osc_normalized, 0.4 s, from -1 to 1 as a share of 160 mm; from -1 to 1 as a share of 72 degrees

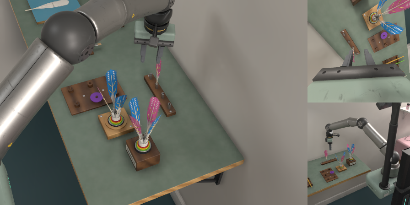R 612 319 1026, -5 5 -100, -92 39 6, 35. Camera 222 -488 1873, 30 58 -76, 92 -40 5

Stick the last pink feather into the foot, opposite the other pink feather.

[0.261, 0.201, -0.200, -0.029, -0.033, 0.291, 0.37]
